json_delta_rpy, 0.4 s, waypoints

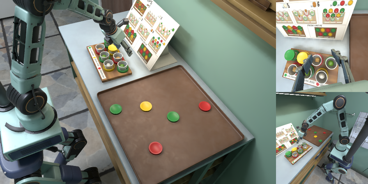R 528 240 124, 41 16 -90, 36 -93 0, 77. Base. Camera 135 -652 918, 31 57 -76, 89 -45 4

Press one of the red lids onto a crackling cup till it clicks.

{"arm": {"position": {"x": 28.7, "y": -150.3, "z": -5.5}, "rotation": {"roll": -0.3, "pitch": 0.1, "yaw": 0.0}}}
